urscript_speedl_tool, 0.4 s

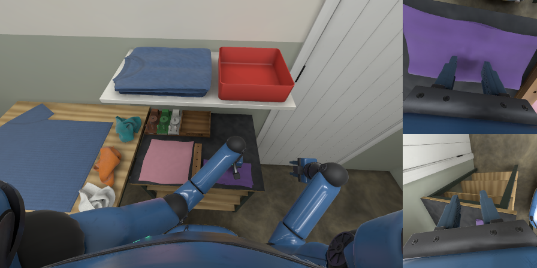R 417 683 299, 2 88 48, -4 48 -88, 38. L 135 761 329, 0 100 0, -100 0 10, 48. Head 3 54. Camera 794, 0 81 58, 100 0 0

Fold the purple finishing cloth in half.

speedl(in_tool([0.120, -0.019, 0.012, 0.00, 0.00, 0.00]), a=5) # right
rq_move(151) # right
speedl(in_tool([0.005, -0.079, -0.024, -0.06, -0.01, 0.00]), a=5) # left
rq_move(148) # left
set_head([0.00, 0.00])
